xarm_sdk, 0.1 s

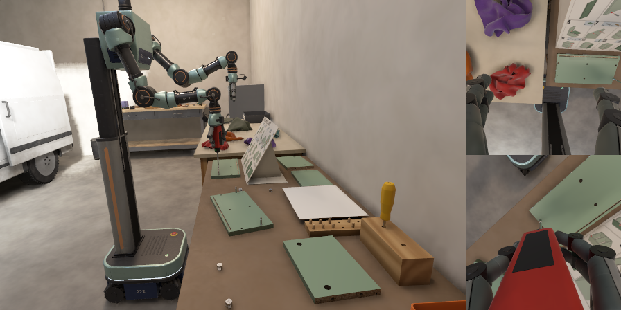R 490 -228 182, 1 2 -100, 59 81 2, 36, tips 0 -31 144, 12 20 148, -12 25 145. L 588 127 375, 0 0 -100, 0 -100 0, 126, tips 0 75 145, 12 -74 147, -12 -74 147. Base. Camera 545 -1532 458, 1 97 -25, 100 -3 -4
right.set_servo_cartesian([489.8, -228.4, 181.5, 178.6, 0.0, 143.8])
right.set_gripper_position(244)
right.move_thumb(0.0, -30.8, 144.3)
right.move_index(11.5, 20.4, 147.6)
right.move_middle(-11.5, 24.6, 145.3)
left.set_servo_cartesian([588.4, 126.6, 374.5, -180.0, 0.1, 0.0])
left.set_gripper_position(850)
left.move_thumb(0.0, 75.1, 145.4)
left.move_index(11.5, -74.1, 146.5)
left.move_middle(-11.5, -74.1, 146.5)
base.move(0.0, 0.0, 0.0)

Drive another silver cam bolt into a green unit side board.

right.set_servo_cartesian([489.9, -228.6, 180.5, 178.6, -0.1, 143.8])
right.set_gripper_position(143)
right.move_thumb(0.0, -0.3, 132.8)
right.move_index(11.5, -12.0, 133.1)
right.move_middle(-11.5, 8.5, 140.2)
left.set_servo_cartesian([588.4, 126.8, 374.5, -179.9, 0.1, 0.0])
base.move(0.0, 0.1, 0.0)
